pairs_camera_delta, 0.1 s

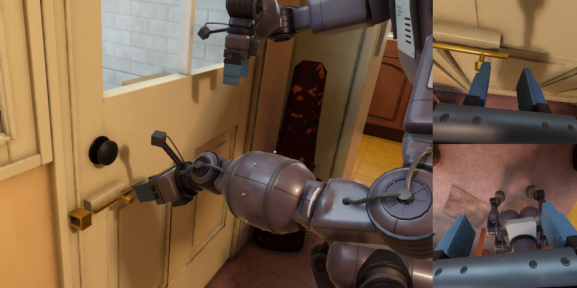R 49 -174 945, -9 92 38, 26 -34 90, 94. L -145 96 801, -81 23 54, 47 -29 83, 39. Camera 1126, 9 -92 -38

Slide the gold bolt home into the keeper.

R: position x=+0 y=+0 z=+0 | L: position x=-18 y=+12 z=-23 rotation rx=+0.0 ry=+0.0 rz=-0.1
